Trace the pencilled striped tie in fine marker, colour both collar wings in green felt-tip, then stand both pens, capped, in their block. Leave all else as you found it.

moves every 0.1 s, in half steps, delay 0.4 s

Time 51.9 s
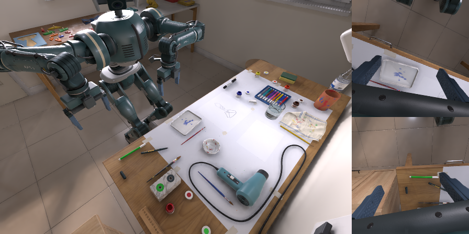C549 R422616351500600501564500577110e352567378 L492631412500600500563500578110e527585477

hold
B502498499
B506493496
B511487491
B516480487
B521474484
B524470481
B526467479
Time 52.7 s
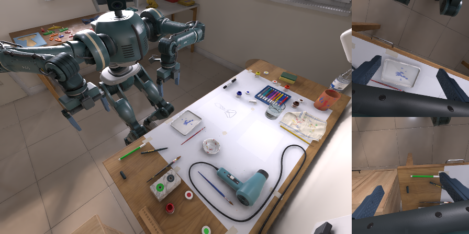C549 R421616348500600500564500576110e352567377 L491630409500600500564501577110e527586475

B527466478
B528466478
B527467478
B525469480
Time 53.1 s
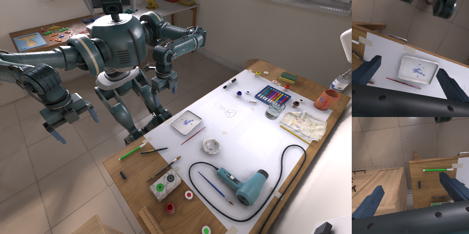C549 R413616333500600501568500573110e346567367 L486631390500600500568500574110e526586456

B521473483
B517479486
B512485490
B507491494
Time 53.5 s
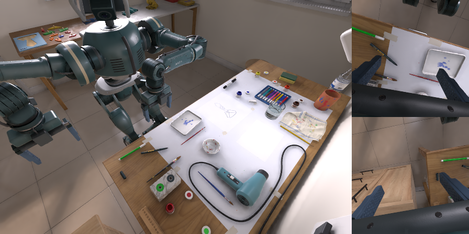C549 R402616315500600501573499568110e338567353 L479631367500600500573500569110e523585430

hold
hold
hold
hold
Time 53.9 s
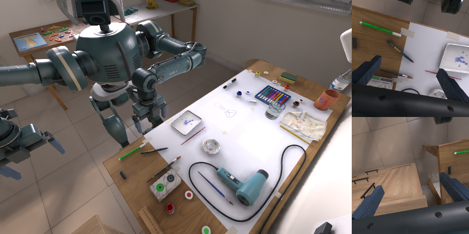C549 R395616305500600501576499565110e332567344 L474631354500600500575500566110e520585413

hold
E505500
E526500
E558501
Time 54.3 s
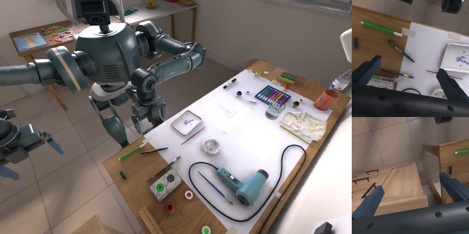C549 R395616305500600501576500565110e331567344 L474630354500600500575500566110e520585412

E589502
E609502
E609502
E590502
E557501
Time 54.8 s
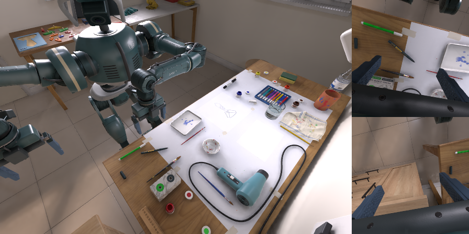C549 R395616305500600501576500565110e331567344 L474631354500600500575500566110e520585412

hold
hold
hold
hold
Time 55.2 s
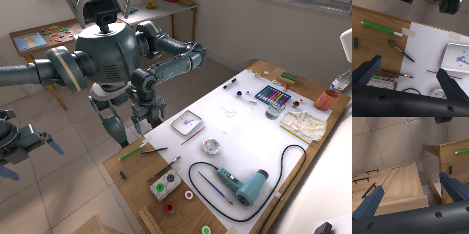C549 R395616305500600501576500565110e331567343 L474631354500600500575500566110e520585412

hold
hold
L500500500500546500460
L500500500500592500460
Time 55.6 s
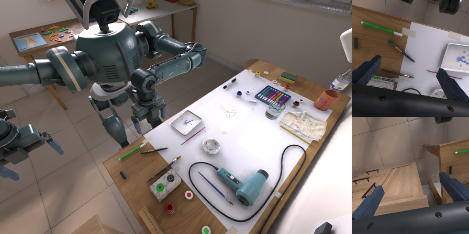C549 R395616305500600501576500565110e331567343 L474631354500600500575500566110e520585412

L500500500500606500460
L500500500500608500460e500500500
L500500500500610500460
L500500500500610500460
L500500500500608500468
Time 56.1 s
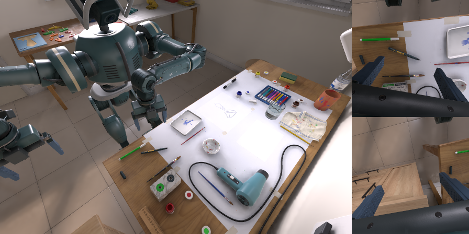C549 R395616305500600501576500565110e331567343 L474630354500600500596500528095e520586412

L500502500500602500500
L502512496500572500500
L504524493500540500500e500506500
L510546488500530500500
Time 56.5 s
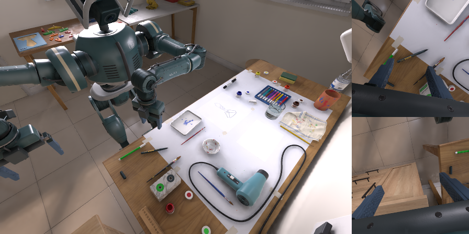C549 R395616305500600501576500565110e331567343 L474631354499600500586501449059e520587412

L513562482500532500500
L515566481500536500500
L512556483499536499500
L509542489499530499500
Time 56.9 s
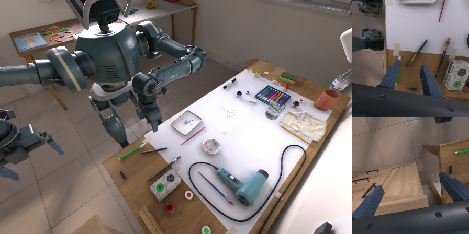C549 R395616305500600501576500565110e331567343 L475634353499600500553500415040e520589412

L506526492500520500500
L504512496500510500500
hold
hold
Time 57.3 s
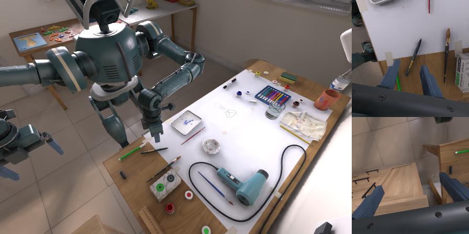C549 R395616305500600501576500565110e331567344 L478648349500600500529500404040e519596411

hold
L500508497500500500486
L502520496
L502538496500502500500
L502550493
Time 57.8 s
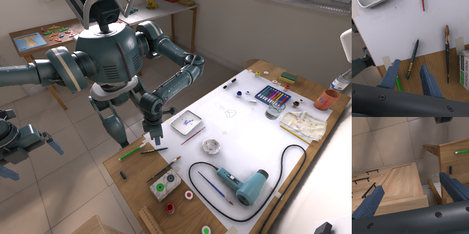C549 R395616305500600501576500565110e331567344 L478650348500600500522500402040e519597411

L500554494500502500500
L500550497e496520501
L500540500499502501500e499514501
L501532499
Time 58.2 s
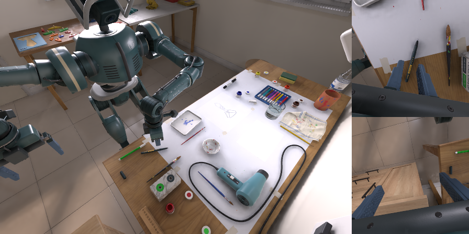C549 R395616305500600501576500565110e331567344 L479654348500600500522500402026e519600411

L500522500500500500500
L500512500
L500506500
hold
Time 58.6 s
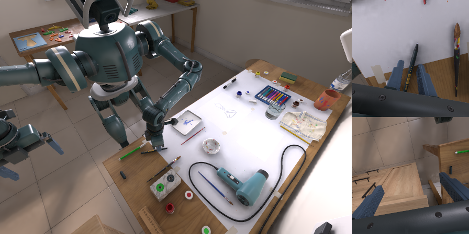C549 R395616305500600501576500565110e331567343 L479665347500600500520500402026e518604411

hold
hold
L500502500
L500504500
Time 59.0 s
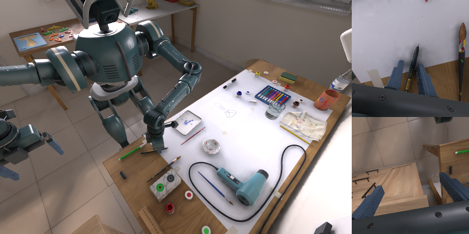C549 R395616305500600501576500565110e331567343 L479668347500600500520500402026e517606411

L500504500
hold
hold
hold
L500498500500500500474
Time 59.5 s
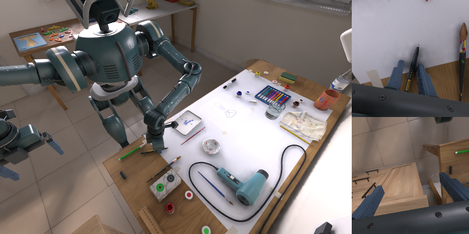C549 R395616305500600501576500565110e331567343 L479669347500600500520500402026e517606411

hold
hold
hold
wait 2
L500498500
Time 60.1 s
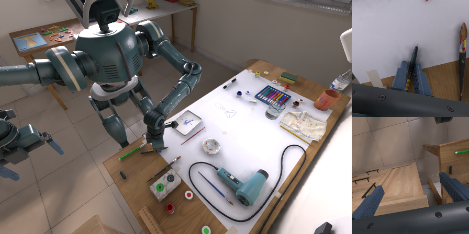C549 R395616305500600501576500565110e331567343 L479669347500600500520500402011e517606411

L500486500
L500470500
L501448501
L503430503500498500500
L517430515500490500500
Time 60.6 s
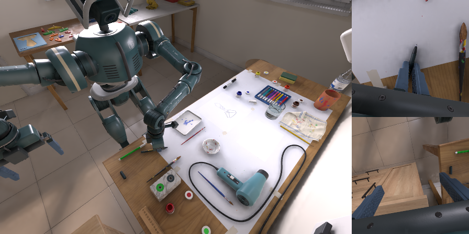C549 R395616305500600501576500565110e331567343 L479668347500600500520500402009e517606411

L530442526500480500500
L544458535500472500500e540478536
L551470540501466501500e543482542
L554478542500464500500e544488549
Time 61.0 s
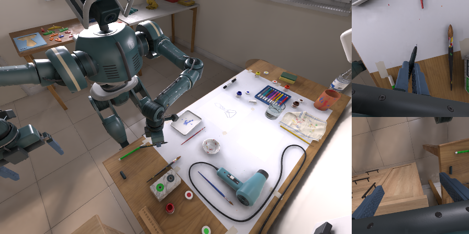C549 R395616305500600501576500565110e331567343 L479656347500600500522500402009e519601411

L557486545501464499500e541492549
L557490545501464501500
L558494544501464501500
L557492542500466500500
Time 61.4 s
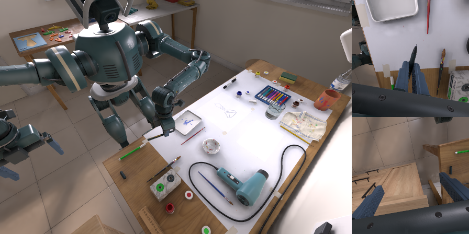C549 R395616305500600501576499565110e331567343 L489648355500600499543500410009e527596418

L558498547501466499500
L558500547501464499500
L557500545500464500500
L557500545500464500500
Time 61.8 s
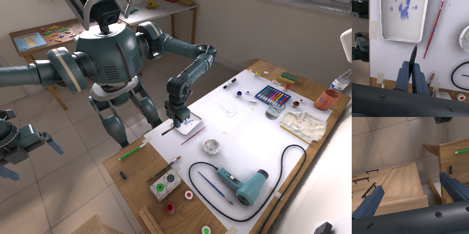C549 R395616305500600501576500565110e331567344 L502645365500600499566500425009e536595430

L558502544500464500500e520494561
L558504544500466500500
L557504545501466501500
L555508544501464501500
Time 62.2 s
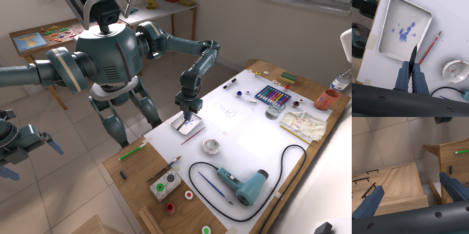C549 R395616305500600501576499565110e331567344 L515645375500600499584500445009e542596443

L553510541500464500500
L550512538500464500500
L546512534500464500500
L542512532501464499500
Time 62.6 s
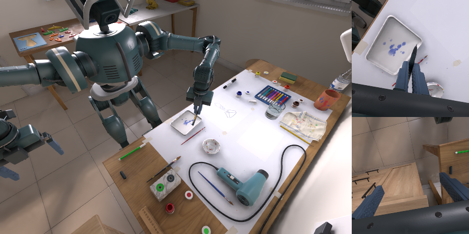C549 R395616305500600501576500565110e331567344 L527646385500600500595500469009e546596456

L536512529501464499500
L531512523500466500500
L526512519500466500500
L521510516500464500500
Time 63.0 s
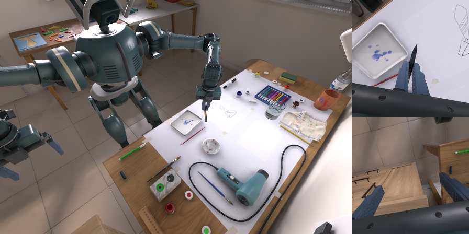C549 R395616305500600501576499565110e331567344 L538648394500600500600500497009e547597467

L517508512500466500500
L511506509500472500500e500494511
L507504504500480500500
L503500503
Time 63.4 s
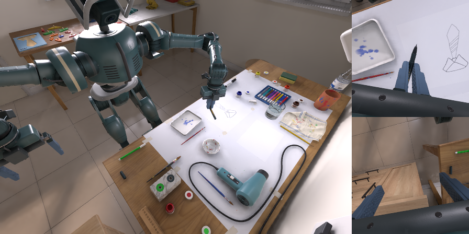C549 R395616305500600501576500565110e331567344 L544651399500600500597500523009e547598473

L501500501500498500500
hold
hold
L501500501492500497500
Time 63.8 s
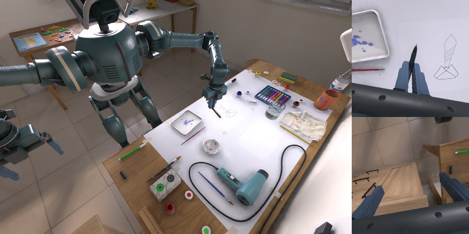C549 R395616305500600501576500565110e331567343 L546652400500600500591500541009e547598475

L506500503486500494500
L511500509478500491500
L515500513472502488500
L519500520468502486500
L522500523468502486500
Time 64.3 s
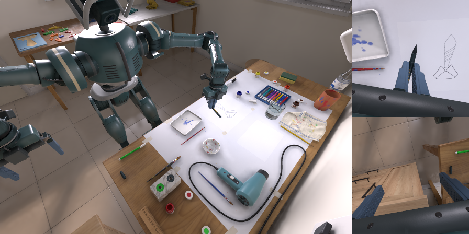C549 R395616305500600501576500565110e331567344 L547652400501600498591500541009e547598477

L525500529469500488500
L527500532469500488500
L526498530469502488500
L525498529468502486500
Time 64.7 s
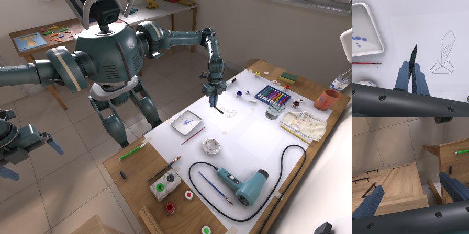C549 R395616305500600501576500565110e331567343 L550652404509597478592500540009e544598490

L522500526468500486500
L521500525469500488500
L519498520469502488500
L517500517469502488500
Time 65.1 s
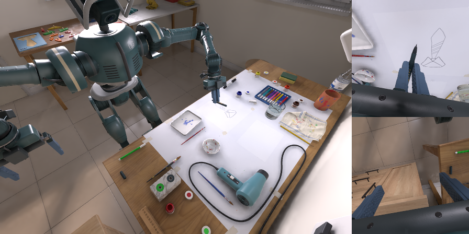C549 R395616305500600501576499565110e331567343 L556652410518588457592500539009e537596508

L515504513471500487500
L511510509475500488500
L506518503485500495500
L500522500493500498500
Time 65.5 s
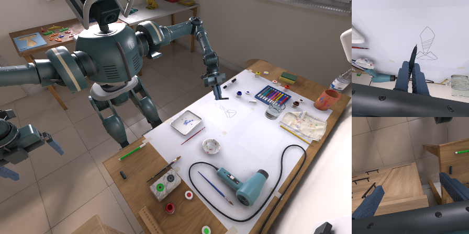C549 R395616305500600501576499565110e331567344 L560652416526573437592500539009e529593521

L499518499
L500512500500500500500
hold
hold
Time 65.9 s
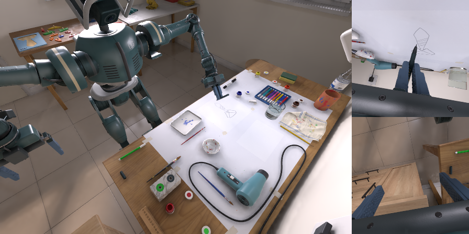C549 R395616305500600501576500565110e331567343 L562654418531559426592500538009e525591524

hold
L507502490
L516504479
L523504467
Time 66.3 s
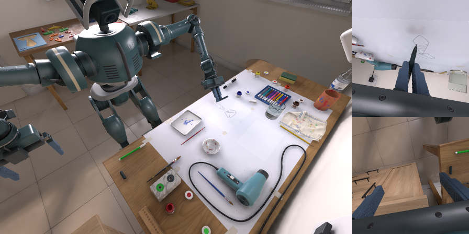C549 R395616305500600501576500565110e331567344 L562657418531559425593500538009e526592524

L529506461
L529506461
L528506465
L521504472
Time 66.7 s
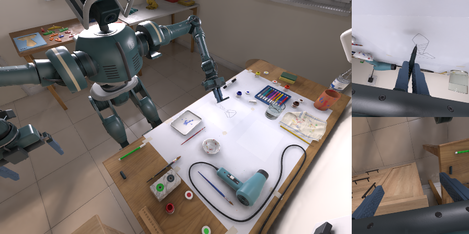C549 R395616305500600501576500565110e331567344 L564658416531559425593500538009e528593522

L516506479
L512506486
L506504492
L503504497
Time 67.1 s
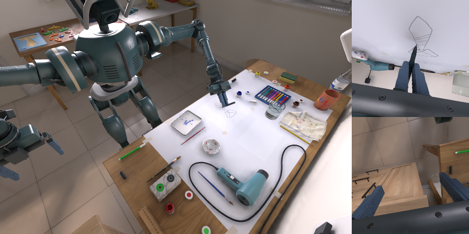C549 R395616305500600501576500565110e331567343 L570659407531559425593500538009e533597514

L501506501
hold
hold
L500504503
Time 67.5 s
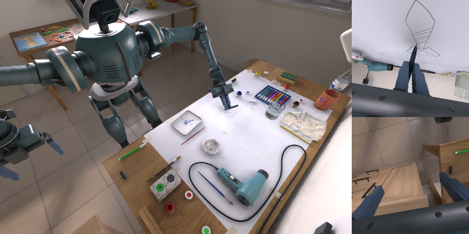C549 R395616305500600501576500565110e331567344 L573660404531559425593500538009e535598511

L503504506
L504504510
L505504514
L505504517
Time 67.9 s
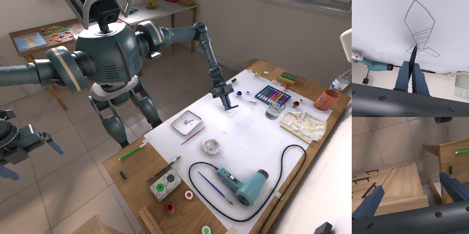C549 R395616305500600501576500565110e331567344 L573660404531558425593500538009e535598511

L504504516
L504504513
L504504510
L504500507
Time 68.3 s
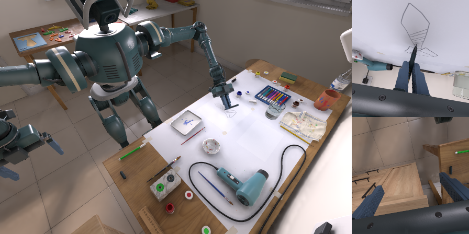C549 R395616305500600501576500565110e331567344 L573660406531558425593500538009e535598512

L500496503
L492494488
L486496477
L488504481
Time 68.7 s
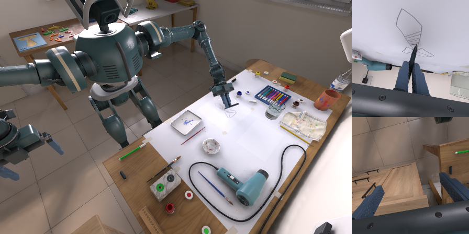C549 R395616305500600501576500565110e331567344 L574660408531558425593500538009e534597513

L494508494
L500506503
L503504506
L505504511
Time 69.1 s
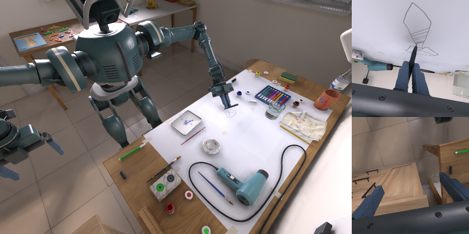C549 R395616305500600501576500565110e331567343 L572660405531559425592500538009e535598512

L507504516
L507504516
L507504516
L505504514
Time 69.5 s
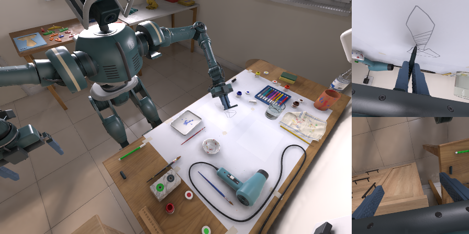C549 R395616305500600501576500565110e331567344 L572660405530558425593500538009e535598512

L505504511
L504500507
L500496503
L490494487
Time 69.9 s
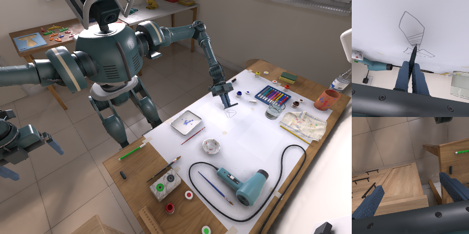C549 R395616305500600501576500565110e331567344 L573660408531558425593500538009e534597513

L482496475
L485504481
L494508494
L500506503
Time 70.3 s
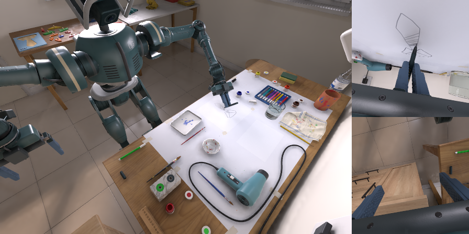C549 R395616305500600501576500565110e331567343 L573660409531559425592500538009e533597514

L501504507
L504504510
L504504513
L505504517
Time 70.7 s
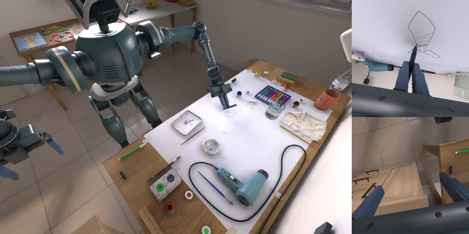C549 R395616305500600501576500565110e331567343 L571660405531558425593500538009e534598513

L507504519
L505504517
L505504514
L504504513
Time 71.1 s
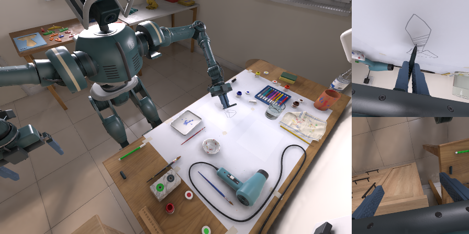C549 R395616305500600501576500565110e331567344 L571660407531558425593500538009e534597513

L504504510
L501500507
L501496501
L492496483
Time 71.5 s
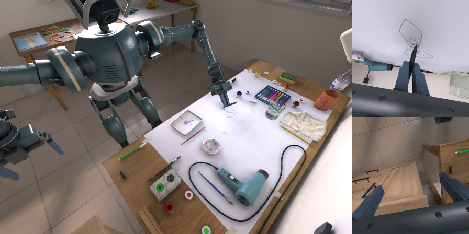C549 R395616305500600501576500565110e331567343 L572660410531558425593500538009e533596515

L482496467
L487502474
L495506491
L500506500
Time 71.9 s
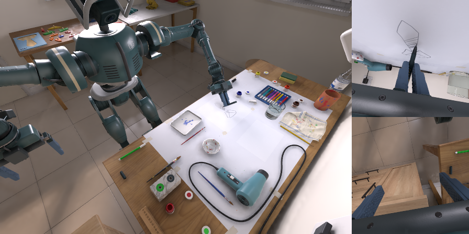C549 R395616305500600501576500565110e331567343 L572660411531559425592500538009e532596516

hold
hold
L501504504
L504504507
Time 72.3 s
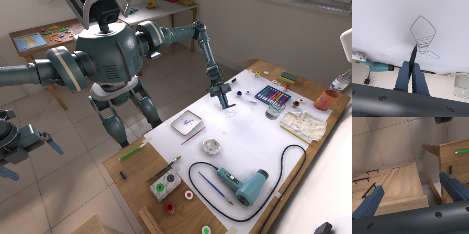C549 R395616305500600501576500565110e331567343 L570660406531559425593500538009e534598513

L505504511
L505504514
L505504517
L507504519
L507504519
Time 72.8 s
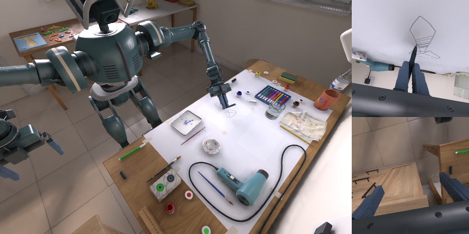C549 R395616305500600501576500565110e331567344 L570660406530558425593500538009e534597514

L507504516
L504504513
L504504510
L503500506
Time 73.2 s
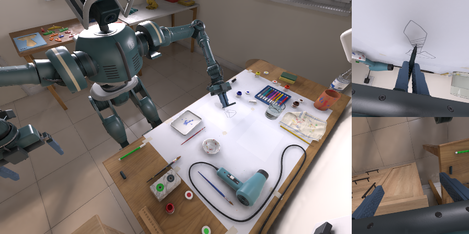C549 R395616305500600501576500565110e331567344 L571660409531558425593500538009e533596515

L500496503
L488496484
L478496468
L485502476
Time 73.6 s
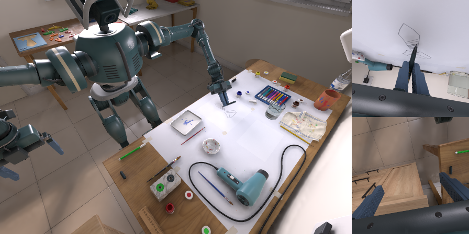C549 R395616305500600501576500565110e331567343 L571660412531558425593500538009e532596517

L495506491
L500506503
L501504507
L503504511
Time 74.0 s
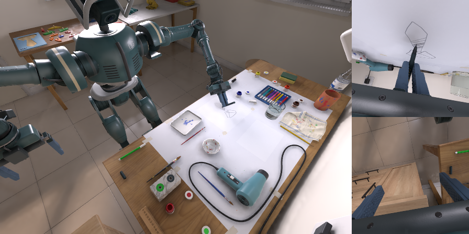C549 R395616305500600501576500565110e331567343 L569660409531559425592500538009e533596515

L504504516
L507504519
L508504520
L507504519
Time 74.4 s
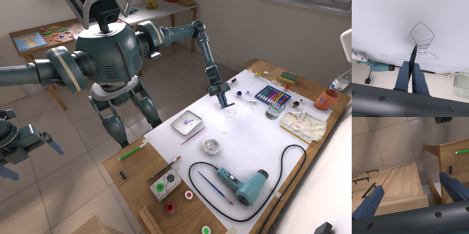C549 R395616305500600501576500565110e331567344 L569660408531558425593500538009e533597515

L505504517
L505504514
L505504511
L504500507
